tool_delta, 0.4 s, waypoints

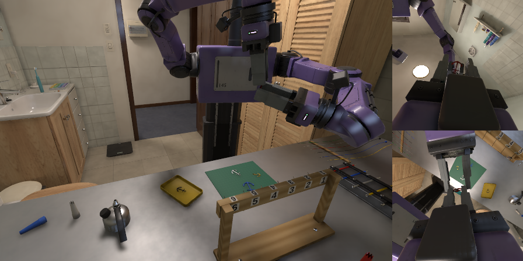R 157 87 484, 21 98 6, -47 15 -87, 19. L 169 119 483, -86 -24 46, -50 14 -85, 42. Camera 406, 0 43 90, 100 -1 0

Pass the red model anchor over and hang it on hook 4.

R500500500500500500496 L500500480
